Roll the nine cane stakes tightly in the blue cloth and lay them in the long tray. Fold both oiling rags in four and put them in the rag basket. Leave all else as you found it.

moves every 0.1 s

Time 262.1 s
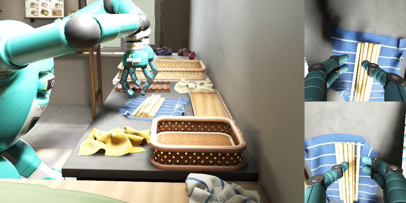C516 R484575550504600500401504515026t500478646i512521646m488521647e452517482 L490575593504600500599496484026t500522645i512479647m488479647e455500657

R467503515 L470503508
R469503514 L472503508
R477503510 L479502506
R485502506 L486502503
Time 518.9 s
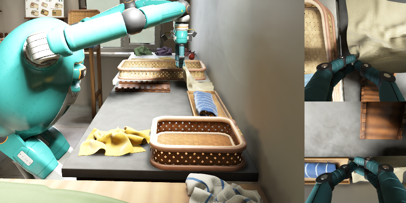C516 R530564625500600500499500600000t500495643i512506645m488507646e481514569 L532564673500600502491502400000t500506643i512492646m488492646e472506717

R500465496500506500500 L502465501498497500500e498487494
R497464496500504500500 L498465501e496484494
R494463495 L495463500500499500500i500511495
R491463494500501500500 L491463500500499500500t500488494
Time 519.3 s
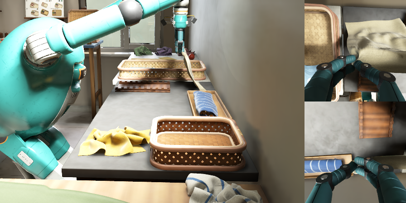C516 R528546623500600500505500600000t500495643i512506645m488507646e478507571 L531546673500600500494500400000t500506643i512492646m488492646e471500715

R489463494 L489463499
R486464493 L486464497
R483465491e491479491 L483465495
R479467488e491478485 L479466492
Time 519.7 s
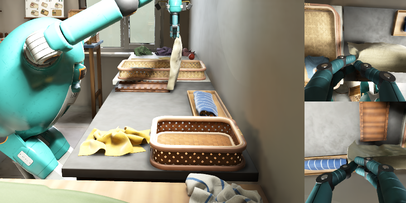C516 R521531621500600501505499600000t500495643i512507645m488507646e475499569 L524530671501600500494500400000t500506643i512492646m488492646e468495714

R475469485 L475468489
R471473481 L471473485
R468478478 L468478481
R466485473 L466485476e491487498
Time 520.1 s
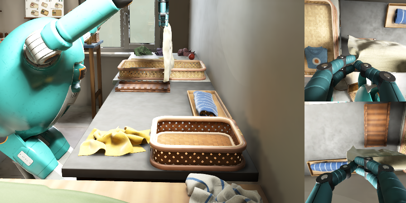C516 R508519613501600501505499600000t500495643i512507645m488507646e471491557 L511519663501600500494500400000t500506643i512492646m488493646e464489713

R465491469 L465490472e492488496
R465496466 L465495469500500501500e495490494
R466500465 L465500468
R469502468e487499461 L468501470e502496492
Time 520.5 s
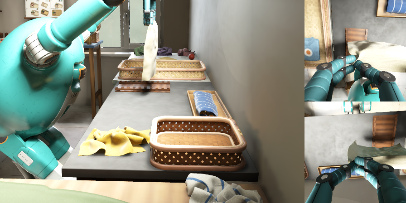C516 R493517599501600501505499600000t500495643i512507645m488507646e467490538 L496517650501600500494500400000t500506643i512492646m488493646e461484711

R474502473 L473501475e504499492
R481501480 L480502483
R487501486 L487501489
L494501495
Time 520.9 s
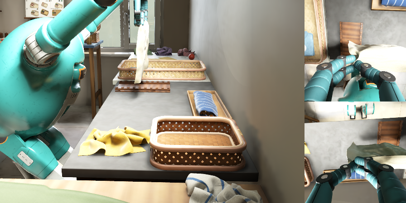C516 R485517592501600501506499600000t500495643i512507645m488507646e462490528 L488516643501600500494500400000t500506643i512492646m488493646e462483708

R498502497
hold
hold
hold
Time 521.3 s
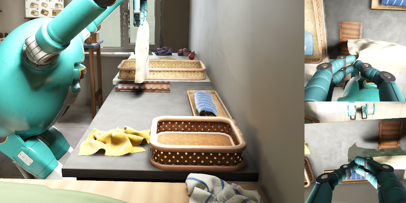C516 R485517592500600501506499600000t500495643i512507645m488507646e462490527 L488517642500600500494500400000t500506643i512492646m488493646e462483707

hold
R501501499
hold
hold
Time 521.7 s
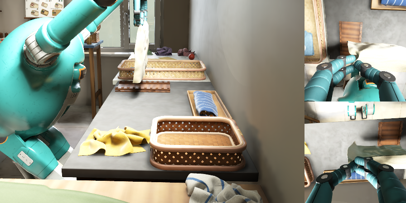C516 R485517592500600501506499600000t500495643i512507645m488507646e462490528 L488517642500600500494500400000t500506643i512492646m488493646e462483707

hold
hold
hold
hold
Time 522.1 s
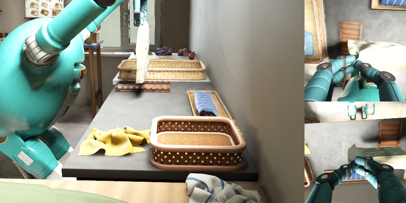C516 R485517592500600501506499600000t500495643i512507645m488507646e462490528 L488517642500600500494500400000t500506643i512492646m488493646e462483707

hold
hold
hold
hold
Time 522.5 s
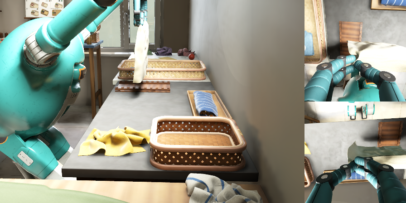C516 R485517592500600501506499600000t500495643i512507645m488507646e462490528 L488517642500600500494500400000t500506643i512492646m488493646e462483707

hold
hold
hold
hold
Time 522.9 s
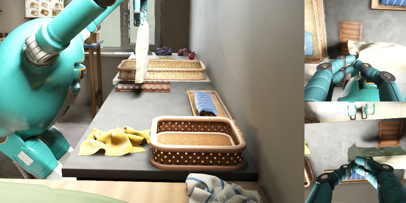C516 R485517592500600501506499600000t500495643i512507645m488507646e462490528 L488517642500600500494500400000t500506643i512492646m488493646e462483707

hold
hold
hold
hold
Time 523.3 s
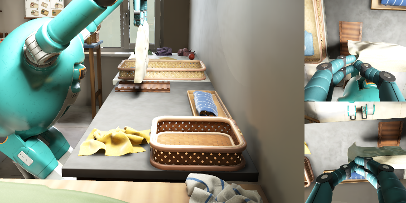C516 R485517592500600501506499600000t500495643i512507645m488507646e462490528 L488517642500600500494500400000t500506643i512492646m488493646e462483707

hold
hold
hold
hold
hold
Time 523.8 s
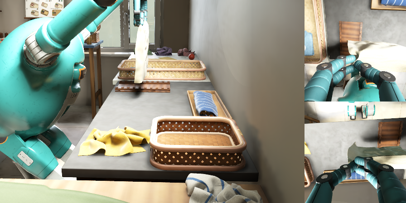C516 R485517592500600501506499600000t500495643i512507645m488507646e462490528 L488517642500600500494500400000t500506643i512492646m488493646e462483707

hold
hold
hold
B500498500
B499493500
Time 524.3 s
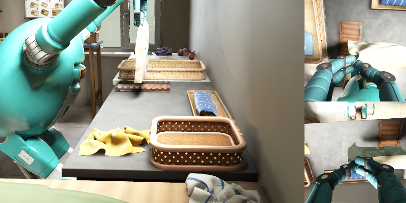C516 R485517592500600500506500600000t500495643i512507645m488507646e462490527 L488517642500600500494500400000t500506643i512492646m488493646e462483707

B498487500
B497481500
B497476500
B496472500
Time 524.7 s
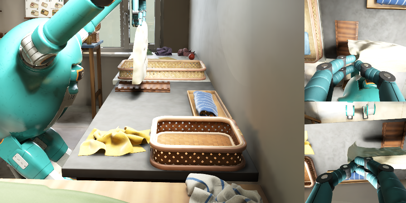C516 R484517586500600500506500600000t500495643i512507645m488507646e461490520 L487517636500600500494500400000t500506643i512492646m488493646e460483700

B495469500
B495466500
B495465500
Rm500488495 B495465500
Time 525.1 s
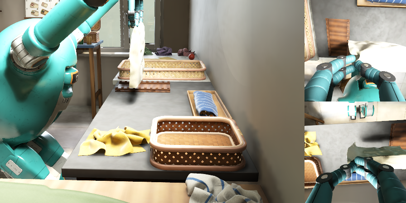C516 R481517570500600500506500600000t500495643i512507645m488507646e458490505 L483517620500600500494500400000t500506643i512492646m488493646e457483685

B496466500
B496468500
B496471500
B496475500
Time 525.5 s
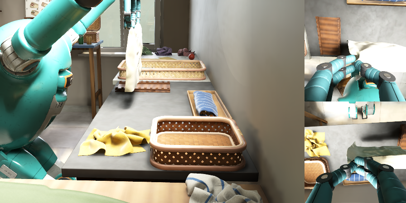C516 R478517555500600501506499600000t500495643i512507645m488507646e455490491 L481517606500600500494500400000t500506643i512492646m488493646e455483671

B497479500
B498484500
B498490500
hold
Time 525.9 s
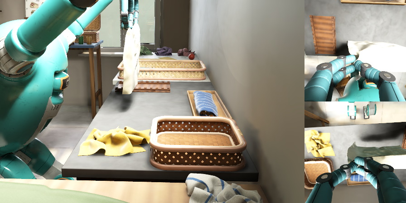C516 R477517548500600501506499600000t500495643i512507645m488507646e453490484 L479517598500600500494500400000t500506643i512492646m488493646e453483664

hold
hold
hold
hold
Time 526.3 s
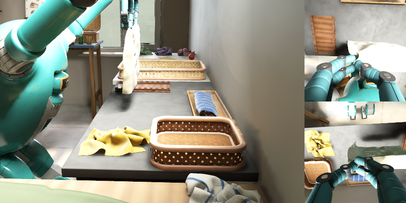C516 R476517548500600500506500600000t500495643i512507645m488507646e453490484 L479517599500600500494500400000t500506643i512492646m488493646e453483664

L500501501
hold
hold
Ri500489495
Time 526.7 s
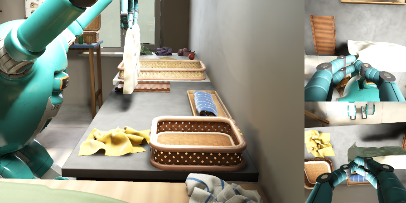C516 R476517548500600501506499600000t500495643i512507645m488507646e453490484 L479517599500600500494500400000t500506643i512492646m488493646e453483664

hold
R500500500500500500500 L500500500
hold
hold
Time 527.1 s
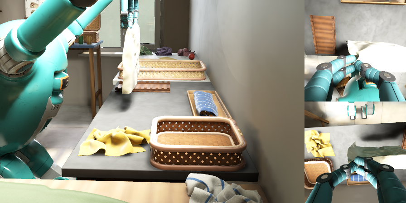C516 R476517548500600501506499600000t500495643i512507645m488507646e453490484 L479516599500600500494500400000t500506643i512492646m488493646e453483664

R498505499 L498505501
R496510499 L496511501
R493517499 L493517501e503509508
R491523499 L491523502e506513510
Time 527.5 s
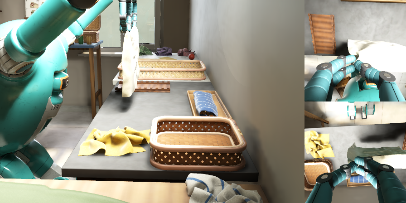C516 R475521548501600501506499600000t500495643i512507645m488507646e453491482 L477520599500600500494500400000t500506643i512492646m488493646e454485665

R491526499 L491525502e505513510
R493526499499500501500 L493526501e503510508
R497524499 L497524501
R502521499 L502520501
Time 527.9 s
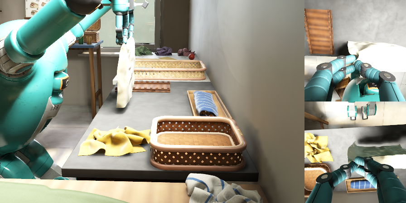C516 R472531548500600500506500600000t500495643i512507645m488507646e454495479 L474530599500600500494500400000t500506643i512492646m488493646e455489669

R508519498 L508518501
R513516498 L513516501
R517515498 L517515500
R519515498 L519514500
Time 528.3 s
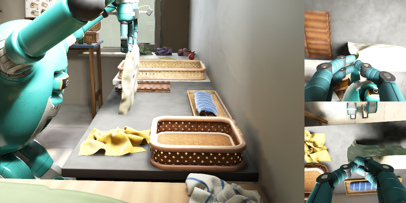C516 R477538548500600500506500600000t500495643i512507645m488507646e456498479 L479537599500600500494500400000t500506643i512492646m488493646e458492668

R520515498 L520515500
R520515498e504506501 L521515501
R520516498 L520516501
R520516498 L520517500
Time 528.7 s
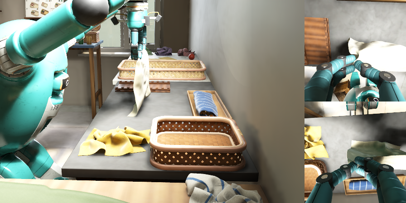C516 R485544548500600500506500600000t500495643i512507645m488507646e459502480 L488543598500600500494500400000t500506643i512492646m488493646e461496667

R520518498 L520517500e506505495
R520519498 L520518500
R520518497 L520518500
R520518497 L520518501
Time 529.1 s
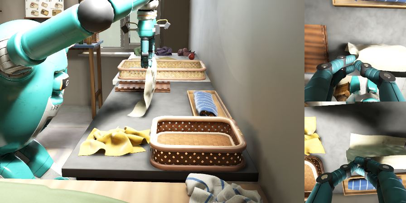C516 R494551547499600500506500600000t500495643i512507645m488507646e461506481 L497550597500600500494500400000t500506643i512492646m488493646e465498664

R520518498 L520518501
R520518498 L519518501
R520518498 L520519501
R520519498 L520518500
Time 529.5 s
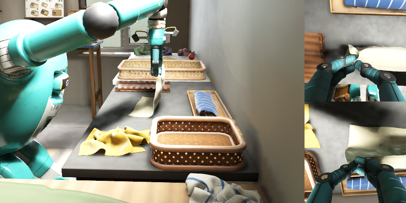C516 R502558547499600501506499600000t500495643i512507645m488507646e464510483 L505557597500600500494500400000t500506643i512492646m488493646e468503661

R519518498 L520517500
R517516497e504505505 L518516501
R514512498 L513513501
R509509499 L508509501
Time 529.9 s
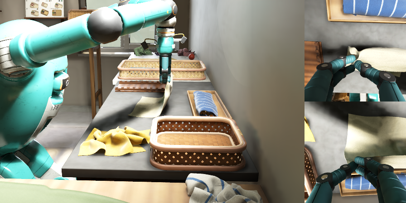C516 R509564546499600501506499600000t500495643i512507645m488507646e466513486 L512563597500600500494500400000t500506643i512492646m488493646e471506658

R504506498 L505506502
L502503501
hold
hold
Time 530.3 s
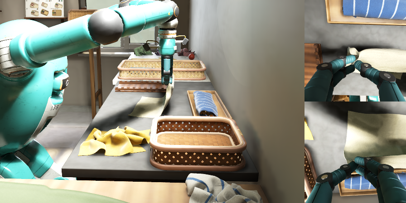C516 R510565546500600501506499600000t500495643i512507645m488507646e467514486 L514564597500600500494500400000t500506643i512492646m488493646e472507658

hold
R497503499 L498502502
R492504499499501500500 L495503502
R487504499499502500500 L492504501500501500500
R483505499500502500500 L490505501500502500500
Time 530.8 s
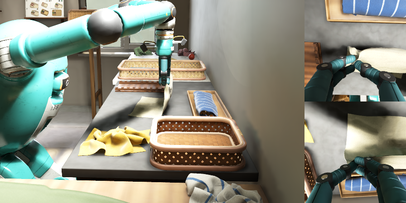C516 R507565546500600500507500600000t500495643i512507645m488507646e466514484 L512565597500600500494500400000t500506643i512492646m488493646e471507659

R480508500500502500500 L487507502500503500500
R479510500499502500500 L485509502
R478512500499502500500 L484512502501502500500e496499508
R478515500500502501500 L482515502501503500500
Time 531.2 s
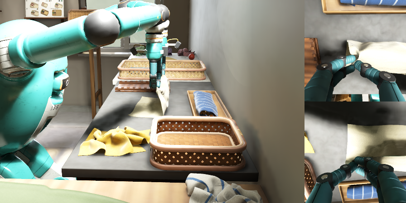C516 R499569547501600500510500600000t500495643i512507645m488507646e465514480 L506568597500600500490500400000t500506643i512492646m488493646e470507662

R479517499500502501500 L481516502
R480518499500502500500 L482518502500502501500
R481519500500503500500 L483519502500502501500
R483520500e498504494 L484520502500502500500
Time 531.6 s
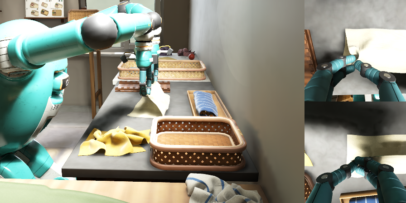C516 R490576547501600500514500599000t500495643i512507645m488507646e464517477 L498575597500600500487500401000t500506643i512492646m488493646e469509665

R485521500499502501500 L486519502500502500500
R486520500 L487519502500502501500
R489518500500501500500 L489517502
R491517499 L491516502
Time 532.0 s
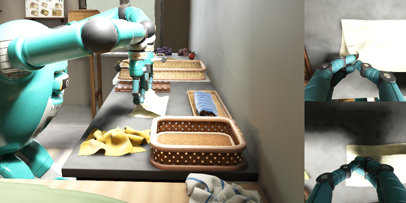C516 R484584548501600500516500599000t500495643i512507645m488507646e464519476 L492583598500600500484500401000t500506643i512492646m488493646e469512667

R492515499 L493515501e500502502
R493515499 L493515501
R495512499 L495511501
R496509500 L496509502
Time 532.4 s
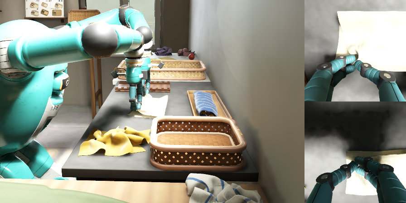C516 R482589548501600500516500599000t500495643i512507645m488507646e464522476 L490588598500600500485500401000t500506643i512492646m488493646e470513667

R497505500
hold
hold
hold
R499502499 L499502501
